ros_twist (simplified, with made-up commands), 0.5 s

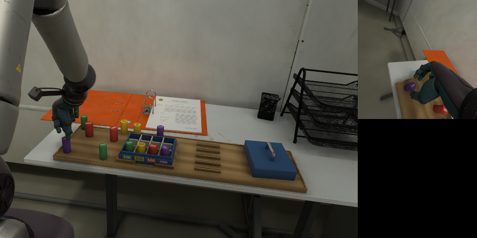R 584 56 86, 0 0 -100, 80 60 0, 34, tips 15 22 124, 24 71 125, 6 71 125, -10 40 66, -21 40 59. Base. Camera -205 -222 538, 90 -7 -44, -4 -100 8

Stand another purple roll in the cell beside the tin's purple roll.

twist: {linear: {x: 0.001, y: -0.001, z: -0.031}, angular: {x: 0.00, y: 0.00, z: 0.00}}
gripper: {position: 0.034}
thumb: {thumb_x: 0.000, thumb_y: 0.000, thumb_z: 0.000}
index: {index_x: 0.000, index_y: 0.000, index_z: 0.000}
middle: {middle_x: 0.000, middle_y: 0.000, middle_z: 0.000}
ring: {ring_x: 0.000, ring_y: 0.000, ring_z: 0.000}
little: {little_x: 0.000, little_y: 0.000, little_z: 0.000}
cmd_vel: {linear: {x: 0.000, y: 0.000}, angular: {z: 0.000}}
